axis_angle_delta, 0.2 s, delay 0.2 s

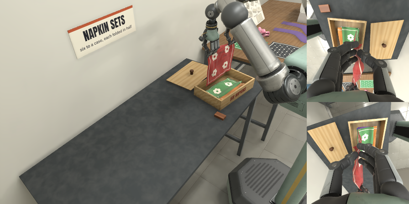R 555 -94 307, 0 0 -100, -100 0 0, 0, tips 0 -7 144, 23 7 146, 0 9 146, -23 7 145. L 558 104 307, 0 -1 -100, 100 0 0, 0, tips 0 7 144, 23 -7 146, 0 -10 146, -23 -6 146. Base. Camera -194 1038 934, 64 -43 -64, -61 -79 -9

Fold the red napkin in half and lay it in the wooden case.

right position: 0.2 0.1 -3.6; rotation: -0.05 -0.66 0.75 0.7; gripper: 0.0; thumb: 0.0 0.4 -0.2; index: 0.0 0.0 0.0; middle: 0.0 -0.8 -0.4; ring: 0.0 0.0 0.0
left position: 0.1 0.3 -3.6; rotation: 0.08 0.12 0.99 0.2; gripper: 0.0; thumb: 0.0 -0.3 -0.1; index: 0.0 0.0 0.0; middle: 0.0 0.9 -0.4; ring: 0.0 0.1 0.0
base: 0.0 0.0 0.0
